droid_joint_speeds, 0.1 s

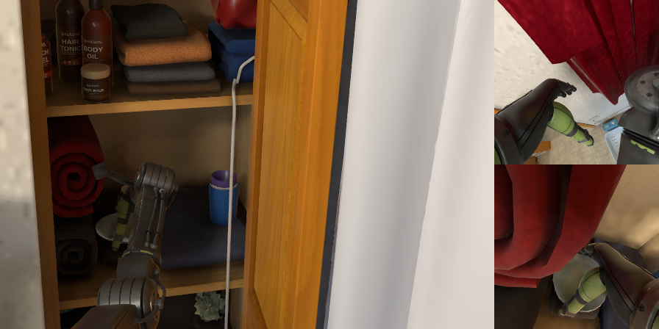R joints 69 25 -3 41 33 -70 1, 715 -386 53, 14 32 -94, 97 -21 7, 96, tips 16 -19 119, 21 109 121, 4 112 122, -12 112 119, -28 105 101. L joints 92 134 -14 126 141 -109 18, 71 364 283, 0 0 -100, -100 0 0, 96, tips 15 12 123, 21 -106 124, 4 -106 125, -13 -107 122, -28 -104 102. Torso joints 426. Camera -782 -198 923, 86 -27 -43, -27 -96 4

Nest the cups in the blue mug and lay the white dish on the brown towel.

[0.01, -0.01, -0.01, -0.01, -0.01, 0.01, 0.00, 0.00, 0.016, -0.025, -0.006, 0.012, 0.035, -0.007, -0.001, 0.025, 0.005, -0.010, 0.020, -0.001, 0.000, 0.000, 0.000, 0.00, 0.00, 0.00, 0.00, 0.00, 0.00, 0.00, 0.00, 0.000, 0.000, 0.000, 0.000, 0.000, 0.000, 0.000, 0.000, 0.000, 0.000, 0.000, 0.000, 0.000, 0.000, 0.000, 0.000]
